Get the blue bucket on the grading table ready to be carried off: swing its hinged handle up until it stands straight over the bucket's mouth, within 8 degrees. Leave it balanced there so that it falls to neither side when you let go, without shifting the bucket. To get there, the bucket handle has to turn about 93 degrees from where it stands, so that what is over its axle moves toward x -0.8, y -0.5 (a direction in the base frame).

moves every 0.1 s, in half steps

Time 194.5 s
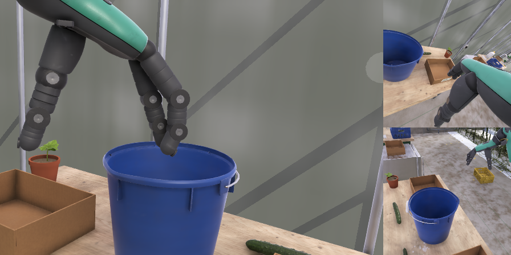C512 R479524345500600500595500530119t521486652i530630654m506630655

hold
Rt509505502i500504498m500501500
Rt546532501i502518492m500511498
Rt572569484i504529484m500528494
Rt563600459i506536476m500542485
Rt515607442i506531473m501545475
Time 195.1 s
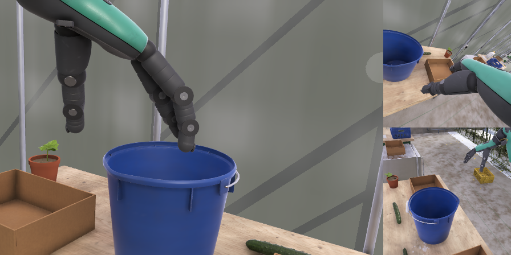C512 R479524345500600500596500530088t594549639i534656640m506658649

Rt480579453i504520481m501530478
Rt477538477i502507492m501511490
Rt487511495i500499500m500500499
Rt497501501i498478512m500484512
Rt502497502i497451512m500456518
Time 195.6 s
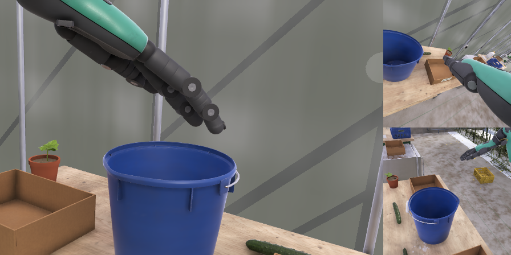C512 R479524345500600500595500530030t578624595i536667631m506682633

Rt502497503i497438501m500434510
Ri498454491m500443499
Rt505496501i499478491m500464490
Rt503497501i500493496
hold
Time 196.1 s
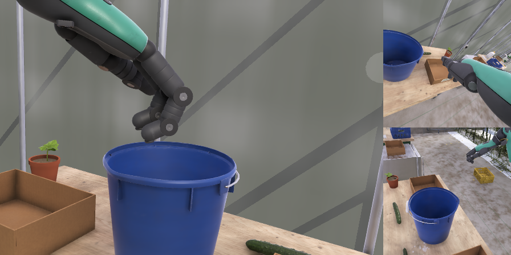C512 R479524345500600500595500530000t582619597i533601631m507607638

Rt507494502i500499499
Rt533479493
Rt533480491
Rt531480488
Rt523482485
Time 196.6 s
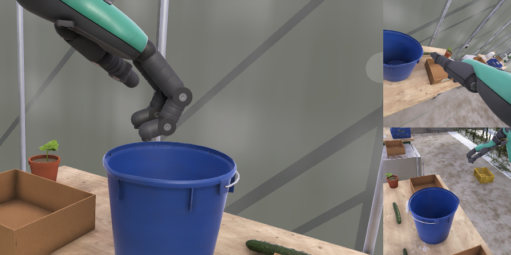C512 R479524345500600500595500530000t616598590i533601630m507606637

Rt520481487
Rt519478487
Rt516476489
Rt513477489
Rt511476489
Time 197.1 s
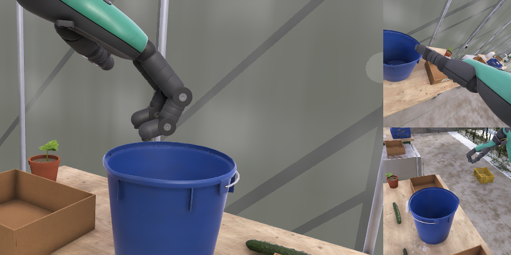C512 R479524345500600500595500530017t644566571i533601630m507606637

Rt509475489
Rt508473488
Rt506473487
Rt504473486
R505502512500498500500t502480490
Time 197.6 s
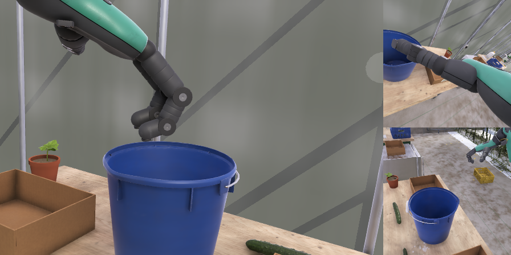C512 R479524345500600500595500530056t656527553i533601630m507606637

R514504533501496498500
R525508557500494497500
R534512578500492497500
R538514592500492497500
R538514592501490496500
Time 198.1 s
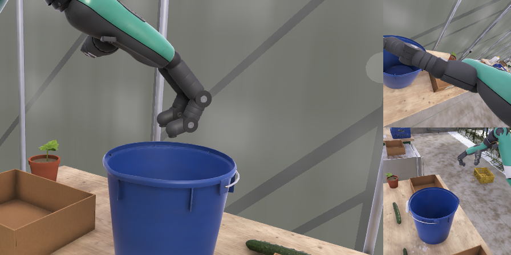C512 R486527363501600500594499535068t656515547i533601630m507606637

R536512593501490493500
R536512593501490493500
R536514593500490494500
R535514592501492496500
R535514595502492494500
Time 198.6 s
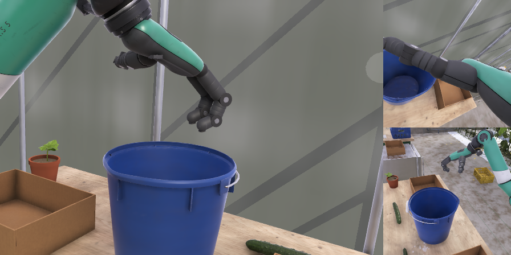C512 R496530386505600500590495543068t656515547i533601630m507606637

R536512593501490493500
R536514593501490493500
R534516594502492491500
R534516594502492491500
R534516594499490492500
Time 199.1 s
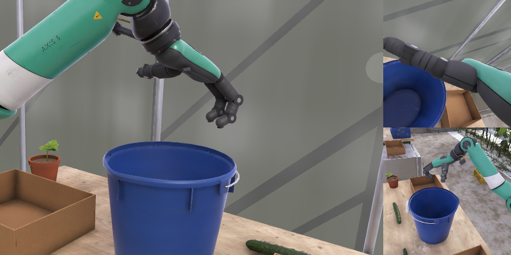C512 R506535415510599502585490551068t656515547i533601630m507606637

R532520592499490492500
R529522593502492491500
R528526591502490491500
R525530592502490491500
R521538590502490491500
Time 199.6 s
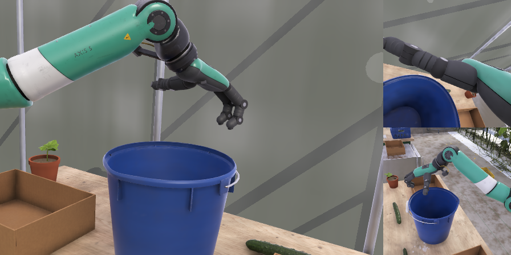C512 R515542441516599503579486559068t656515547i533601630m507606637

R516546589501490490500
R510556581499488492500
R503568571500488494500
R496576551498490496500
R490576533497490497500
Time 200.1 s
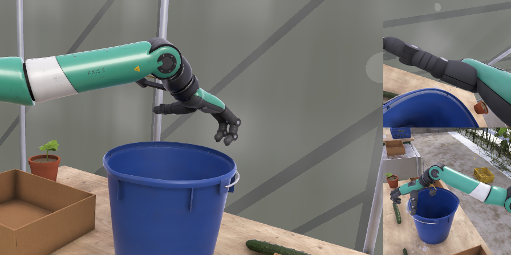C512 R516559462520598503572483567068t656515547i533601630m507606637

R489566519498492499500
R492544509500496500500
R496524502
R498508499500498500500
hold
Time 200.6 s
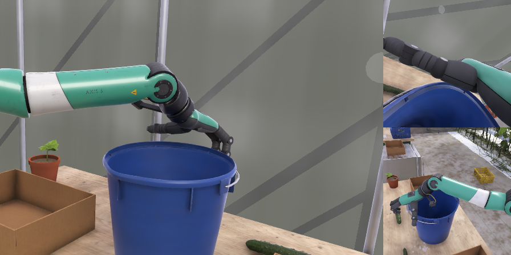C512 R514570465520598503569484571068t656515547i533601630m507606637

hold
R500498497
R495500493497500503500
R490504487495500506500
R483506480491500508500
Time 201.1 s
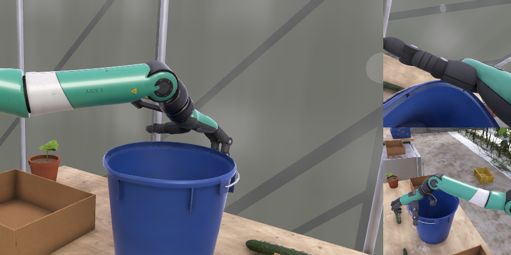C512 R513570463518598501569487571068t656515547i533601630m507606637

R479508475487500510500
R479506475487500510500
R482504477489500509500
R486506483492502509500
R492502491
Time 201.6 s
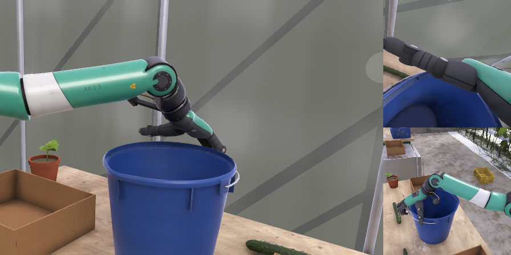C512 R508572457510599491570500571068t656515547i533601630m507606637

R495494496500500500500
R500486500503498497500
R503476503504498498500
R503464503504498501500
R502452501503498503500
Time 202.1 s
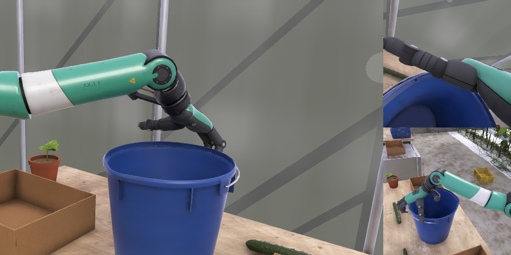C512 R508567457511599493569498572068t656515547i533601630m507606637

R500448497503498503500
R497446495506498502500
R495446491506498502500
R492448488504496501500
R489450485503496503500
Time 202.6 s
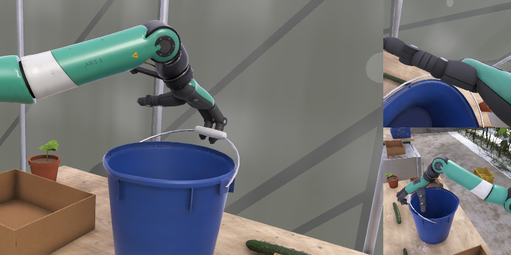C512 R507552455509600497567496574068t656515547i533601630m507606637

R486452483505498504500
R484452479505498504500
R482456475505498504500
R479460472503498503500
R475462471503498503500
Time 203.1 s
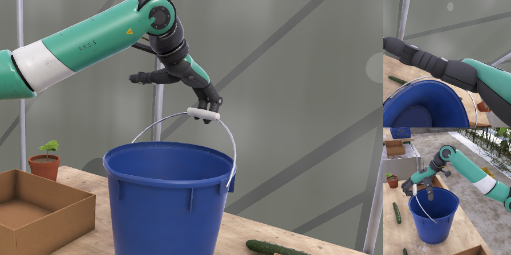C512 R502540449507600502565494575068t656515547i533601630m507606637

R475464468505496504500
R474468465505496504500
R473474464503498503500
R471478466503498503500
R473482464503498503500
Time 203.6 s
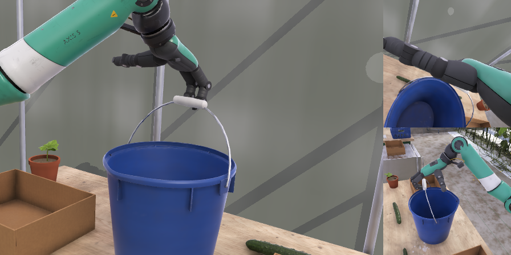C512 R494531440506600506563492577068t656515547i533601630m507606637

R476486469503498503500
R478490474503498503500
R482494477
R486496483500500503500
R491498489500500503500
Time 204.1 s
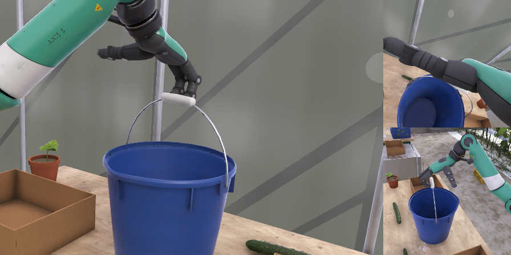C512 R488528433505600508563491577068t656515547i533601630m507606637

R495498493
R498498496
R498500499
hold
hold
R503492503
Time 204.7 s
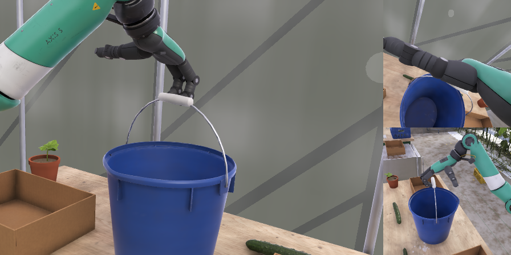C512 R488528432504600508563491577068t656515547i533601630m507606637

R506484505
R508474509
R511466512
R514454517
R517444520
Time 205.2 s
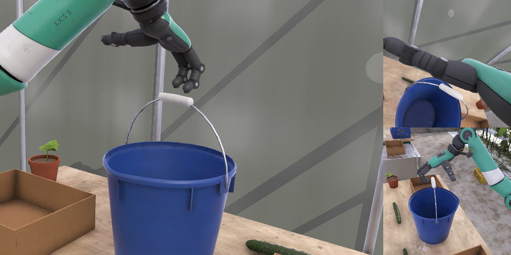C512 R490520435503600508563491577068t656515547i533601630m507606637

R520434522
R523430525
R522432524
R519440521501500498500
R514456514
